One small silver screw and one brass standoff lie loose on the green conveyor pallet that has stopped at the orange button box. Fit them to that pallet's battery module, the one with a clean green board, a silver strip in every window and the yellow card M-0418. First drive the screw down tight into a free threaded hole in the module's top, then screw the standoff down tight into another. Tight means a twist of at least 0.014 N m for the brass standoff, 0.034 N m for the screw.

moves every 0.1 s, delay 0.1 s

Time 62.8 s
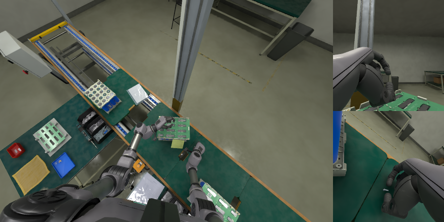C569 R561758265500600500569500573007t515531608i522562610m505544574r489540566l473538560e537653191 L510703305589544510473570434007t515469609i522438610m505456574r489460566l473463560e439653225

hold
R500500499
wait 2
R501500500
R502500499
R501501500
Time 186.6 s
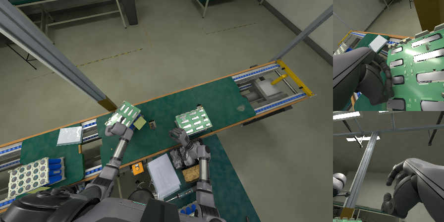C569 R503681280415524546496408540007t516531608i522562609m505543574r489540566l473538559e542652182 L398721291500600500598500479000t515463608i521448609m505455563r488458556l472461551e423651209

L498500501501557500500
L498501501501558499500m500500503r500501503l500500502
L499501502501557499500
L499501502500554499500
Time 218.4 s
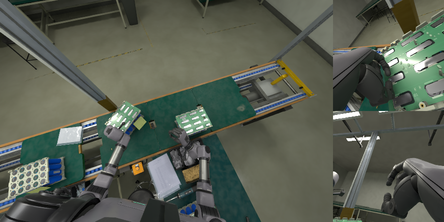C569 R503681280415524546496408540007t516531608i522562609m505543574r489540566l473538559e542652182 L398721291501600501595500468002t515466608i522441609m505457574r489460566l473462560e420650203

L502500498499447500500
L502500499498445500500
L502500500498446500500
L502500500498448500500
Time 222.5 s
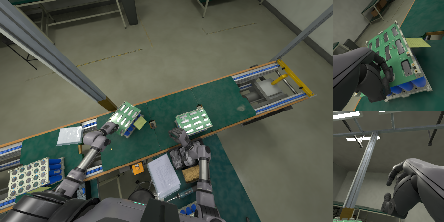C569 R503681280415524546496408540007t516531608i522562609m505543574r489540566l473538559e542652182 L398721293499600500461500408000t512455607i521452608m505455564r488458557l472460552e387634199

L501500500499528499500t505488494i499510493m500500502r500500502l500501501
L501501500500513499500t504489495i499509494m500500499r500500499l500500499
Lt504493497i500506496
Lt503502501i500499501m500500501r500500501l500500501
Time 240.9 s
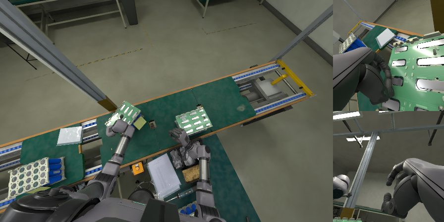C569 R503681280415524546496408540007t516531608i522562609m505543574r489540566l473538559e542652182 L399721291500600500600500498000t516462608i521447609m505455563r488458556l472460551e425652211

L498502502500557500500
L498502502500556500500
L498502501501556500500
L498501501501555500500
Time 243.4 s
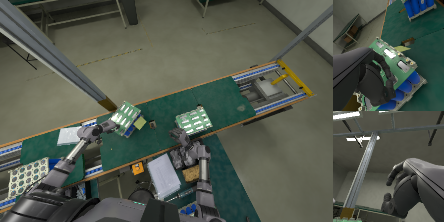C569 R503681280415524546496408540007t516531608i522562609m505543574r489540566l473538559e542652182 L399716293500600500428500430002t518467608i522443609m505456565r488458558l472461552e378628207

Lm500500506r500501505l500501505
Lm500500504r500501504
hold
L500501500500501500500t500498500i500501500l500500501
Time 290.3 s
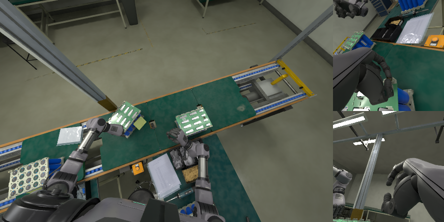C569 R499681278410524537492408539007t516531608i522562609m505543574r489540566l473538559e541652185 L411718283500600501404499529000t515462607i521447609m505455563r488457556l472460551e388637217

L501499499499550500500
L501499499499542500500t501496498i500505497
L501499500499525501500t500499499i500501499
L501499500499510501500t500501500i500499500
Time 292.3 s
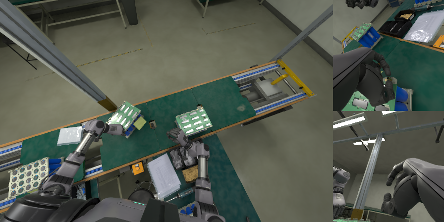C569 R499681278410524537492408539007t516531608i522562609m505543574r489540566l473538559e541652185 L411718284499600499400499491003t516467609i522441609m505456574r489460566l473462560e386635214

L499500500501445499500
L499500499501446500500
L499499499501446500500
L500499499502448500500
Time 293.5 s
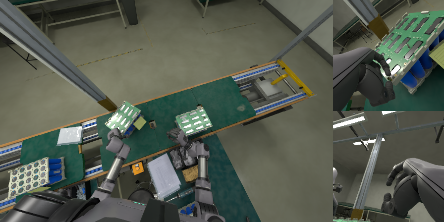C569 R499681278410524537492408539007t516531608i522562609m505543574r489540566l473538559e541652185 L410718282501600500571499430003t516467609i522441609m505456574r489460566l473462560e420645185

L501500499500443501500
L502500499499444501500
L502500499499443501500
L502499500499443501500
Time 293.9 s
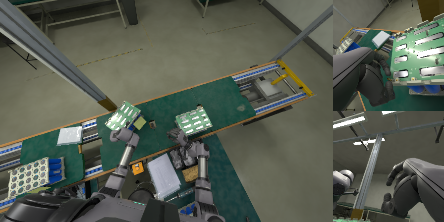C569 R499681278410524537492408539007t516531608i522562609m505543574r489540566l473538559e541652185 L410718282501600501600499502003t516467609i522441609m505456574r489460566l473462560e433651199

L501499500499447501500t500496500i500503500
L501499500498453500500t500495500i500505500
L501499500498467500500t500495500
L500499500499482500500t500501500i500505500
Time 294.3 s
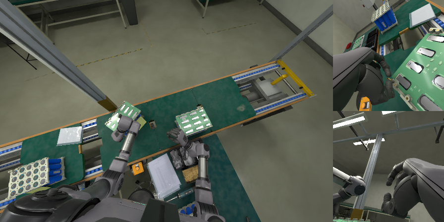C569 R499681278410524537492408539007t516531608i522562609m505543574r489540566l473538559e541652185 L411718282500600501575499566000t515464609i522444609m505456574r489460566l473462560e433653217

L500500499499495500500i499505500
Lt500500499i500500499
Lt501495498i500501499m500500499r500500499l500500499
Lt501493497i500502498m500500497r500500497l500500497
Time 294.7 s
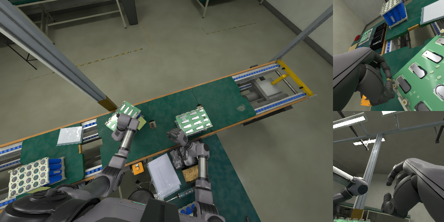C569 R499681278410524537492408539007t516531608i522562609m505543574r489540566l473538559e541652185 L411717282500600500569500572000t515465609i521447609m505456574r489460566l473462560e432652221

Lt501495498i500502499
L500499500500508500500i500503498m500500497r500500497
L499500500500523500500m500500497r500500497l500500498
L498500499500538500500m500500497l500500498
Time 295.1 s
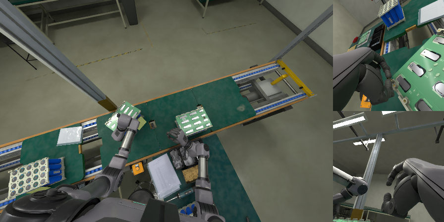C569 R499681278410524537492408539007t516531608i522562609m505543574r489540566l473538559e541652185 L411717282500600500575500566000t515462608i521447609m505456571r489460562l473462557e433653220

L498500499500548500500i500502499m500500497r500500497l500500498
L498500500501554500500i500503499m500500497r500499498l500499498
L498500501501556500500t501496498m500500497r500499498
L498500501501557500500t501495498i500504498m500500497r500499498l500499498
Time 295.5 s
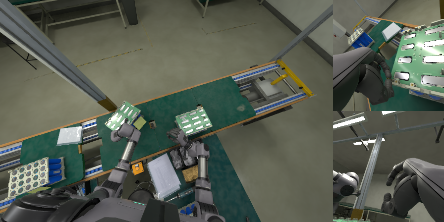C569 R499681278410524537492408539007t516531608i522562609m505543574r489540566l473538559e541652185 L410718282500600499600500504000t515462608i521447609m505456567r488459559l473462554e434652206

L498499501501556500500t501494498r500499498l500499498
L498499501501556500500t501494497i500505497m500499498r500499498
L499500502501556500500m500499498l500499499
L499500502501557499500t501494497r500499499l500499499
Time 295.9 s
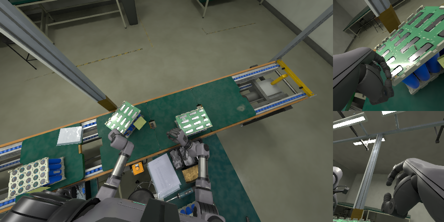C569 R499681278410524537492408539007t516531608i522562609m505543574r489540566l473538559e541652185 L410718282499600499573500432000t515462608i521448609m505455564r488458557l472461552e425648189

L499500502501556499500
L500499501501555499500
L500499501500553499500
L500499502500552499500
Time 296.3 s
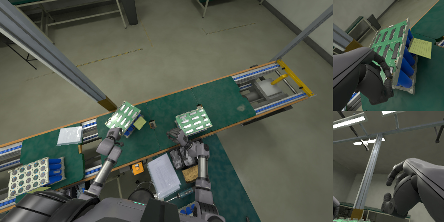C569 R499681278410524537492408539007t516531608i522562609m505543574r489540566l473538559e541652185 L410718283499600500504500400000t515462608i521447609m505455563r488457556l472460551e407640183

L500500502500552499500
L501500501500552499500
L501499501499553499500
L501499501499553499500
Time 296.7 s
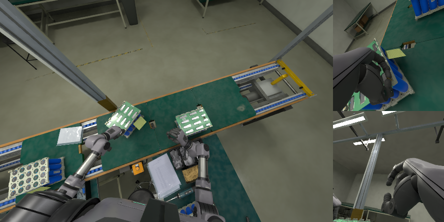C569 R499681278410524537492408539007t516531608i522562609m505543574r489540566l473538559e541652185 L410718283499600501436500423000t515462608i521447609m505455563r488457556l472460551e388633192

L501499500499555499500
L502499500499556499500
L502499500499557499500
L502499500499556499500
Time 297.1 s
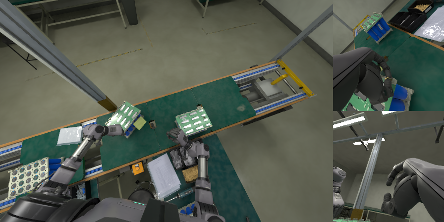C569 R499681278410524537492408539007t516531608i522562609m505543574r489540566l473538559e541652185 L411718283499600501401499490000t515461608i521447609m505455563r488457556l472460551e383633209

L501499499498556499500
L501499499498556500500
L501499499499550500500
L501499499499541501500t502496499i500505497
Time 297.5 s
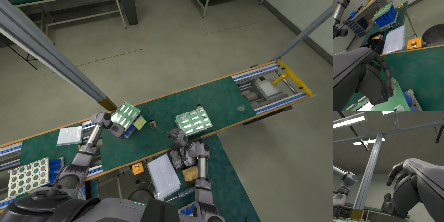C569 R499681278410524537492408539007t516531608i522562609m505543574r489540566l473538559e541652185 L412718283500600501422500562000t515461608i521447609m505455563r488457556l472460551e396641224

L500499500499525501500t501499499i500502499
L500499500499510501500t500501500i500499500
hold
Lt500501500i500499500
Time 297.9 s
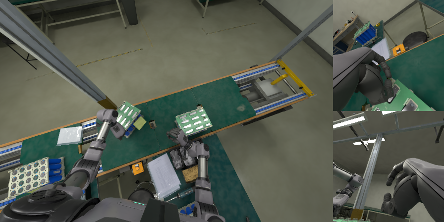C569 R499681278410524537492408539007t516531608i522562609m505543574r489540566l473538559e541652185 L411718283500600500444500583000t515463608i521446609m505455563r488457556l472460551e406645230

L501500500i500499500
Lt500503500i500497500
Li500496500
Li500496500m500500502r500501501l500501501
Lm500501506r500501505l500501504
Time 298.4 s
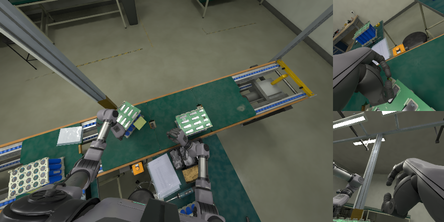C569 R499681278410524537492408539007t516531608i522562609m505543574r489540566l473538559e541652185 L412717283500600500444500583001t515465608i522443609m505455563r488457556l472460551e406645230

L500500500500498500500t501501500m500502507r500503506l501502505
L500500501500485500500m500501507r500502507l501502506
L499500501500469500500m500500505r500501505l500501504
L498500501500456500500m500500504l500500503
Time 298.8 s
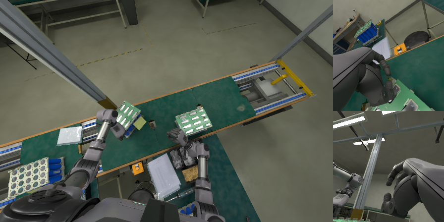C569 R499681278410524537492408539007t516531608i522562609m505543574r489540566l473538559e541652185 L412718283500600500438500578002t515466608i522441609m505457570r489460562l473462556e404645229

L498500501500448499500r500500502
L498500501500444499500
L498499500501442499500
L499499500501443499500
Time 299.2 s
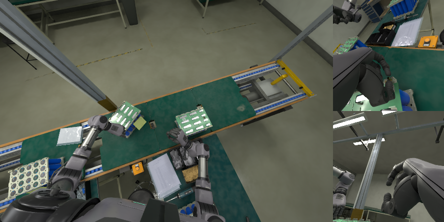C569 R499681278410524537492408539007t516531608i522562609m505543574r489540566l473538559e541652185 L411718283499600499402499521003t516467608i522441609m505457574r489460566l473462559e389638219

L499500500501443499500
L498500500501444500500
L499500499501446500500
L500500499501447500500
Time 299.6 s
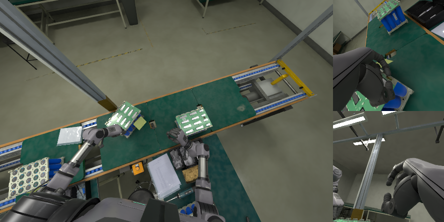C569 R499681278410524537492408539007t516531608i522562609m505543574r489540566l473538559e541652185 L410718284499600499416499445003t516467608i522441609m505457574r489460566l473462559e382631202

L500500500502448500500
L500499499502448500500
L500499499501449501500
L499500499501448501500
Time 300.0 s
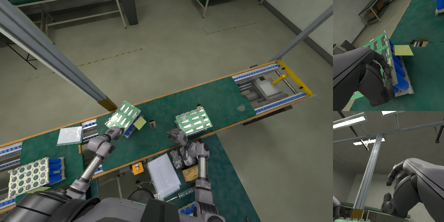C569 R499681278410524537492408539007t516531608i522562609m505543574r489540566l473538559e541652185 L410718283501600499475499403003t516467608i522441609m505457574r489460566l473462559e395636187

L500500499501445501500
L500500499501444501500
L501500499501443501500
L501500499500444501500
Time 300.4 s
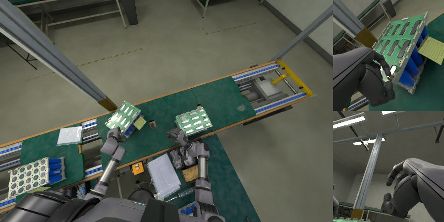C569 R499681278410524537492408539007t516531608i522562609m505543574r489540566l473538559e541652185 L410718282501600499548499412003t516467608i522441609m505457574r489460566l473462559e415644184

L501499499500443501500
L501499499500443501500
L501500499499443501500
L502500499499444501500
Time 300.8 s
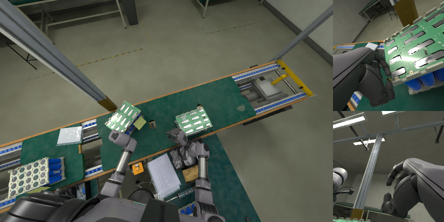C569 R499681278410524537492408539007t516531608i522562609m505543574r489540566l473538559e541652185 L410718282501600501596499473003t516467608i522441609m505457574r489460566l473462559e431650195

L502499500499443501500
L502499500499446501500t500497500i500503500
L501499501498452500500t500495500i500505500
L501499500498466500500
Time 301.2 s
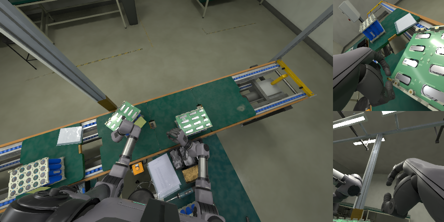C569 R499681278410524537492408539007t516531608i522562609m505543574r489540566l473538559e541652185 L411718282500600501588499548002t516466608i522441610m505457574r489460566l473462559e434653213

L500499500499483500500t500496500i500505500
Lt500502500i499505500
Lt500500499i500501499
Lt501497498i500502498m500500499r500500499l500500499
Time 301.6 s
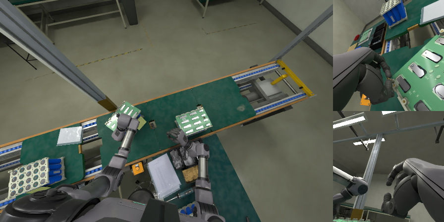C569 R499681278410524537492408539007t516531608i522562609m505543574r489540566l473538559e541652185 L411718282500600500569500572000t515463609i521447610m505457574r489460566l473462559e432652221

Lt501494497i500502497m500500497r500500497l500500497
Lt501497499i500501499
L500499500500509500500t500497499i500502499m500500497r500500497
L499499500500523500500m500500497r500500497l500500498
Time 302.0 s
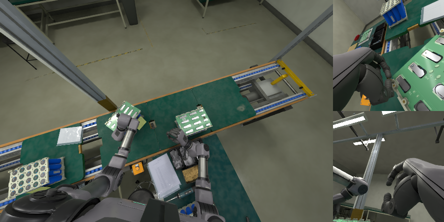C569 R499681278410524537492408539007t516531608i522562609m505543574r489540566l473538559e541652185 L411718282500600500569500572000t515463608i521447609m505457571r489460563l473462557e432652221

L499500499500538500500m500500497
L498501499500548500500t501497499m500500497r500499498l500499498
L498500500500554500500t501496498i500503498r500499498
L498500500501557500500i500504498m500499498r500499498l500499498
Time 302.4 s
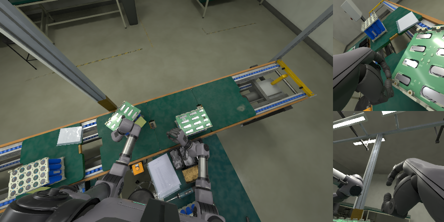C569 R499681278410524537492408539007t516531608i522562609m505543574r489540566l473538559e541652185 L411718282501600500594500533000t515462608i521447609m505457568r489460560l473462555e434653210

L498500501501556500500t502495498m500499498r500499498l500499498
L498500501501556500500t502494498i500505498m500500497r500499498
L498499501501556500500t502493497i500505497m500500497r500499498l500499498
L499499501501557500500m500499498r500499498
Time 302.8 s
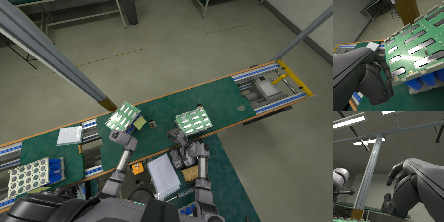C569 R499681278410524537492408539007t516531608i522562609m505543574r489540566l473538559e541652185 L410718282500600499590499456000t515462608i521448609m505456565r488458558l472460552e429649192

L499500502501557500500
L499500502501556499500t501494497
L500500502500555499500
L500499502500553499500
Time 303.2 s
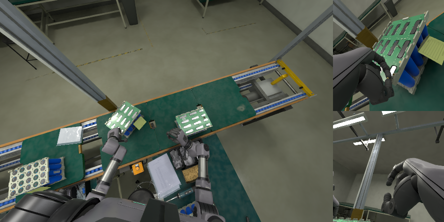C569 R499681278410524537492408539007t516531608i522562609m505543574r489540566l473538559e541652185 L410718283499600499531500405000t515462608i521448609m505455563r488457556l472460551e412642183

L500499502500551499500
L500499501500551499500
L501500501500551499500
L501500501499552499500
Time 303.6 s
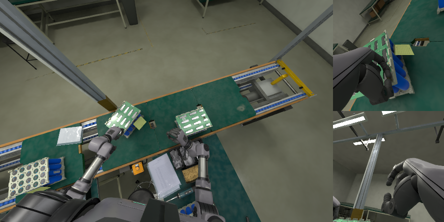C569 R499681278410524537492408539007t516531608i522562609m505543574r489540566l473538559e541652185 L410718283499600500459499409000t515462608i521447609m505455563r488457556l472460551e392635189

L501500501499553499500
L501499501499555498500
L502499500499556498500
L502499500499556499500
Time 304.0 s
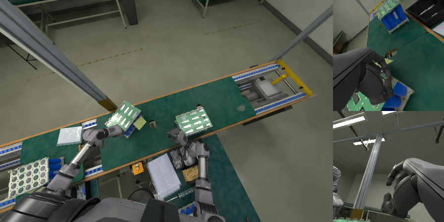C569 R499681278410524537492408539007t516531608i522562609m505543574r489540566l473538559e541652185 L411718283499600501408499461000t515462608i521447609m505455563r488457556l472460551e382631205

L502499500499556500500
L501499499499557500500
L501499499498556500500
L501499499498550500500
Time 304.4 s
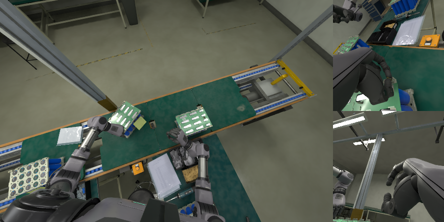C569 R499681278410524537492408539007t516531608i522562609m505543574r489540566l473538559e541652185 L411718283500600502407499538000t515461608i521447609m505455563r488457556l472460551e392639221

L501499499498541500500t501496498i500505497
L501499499499526500500t500499499i500502499
Lt500501500i500499500
L500499500
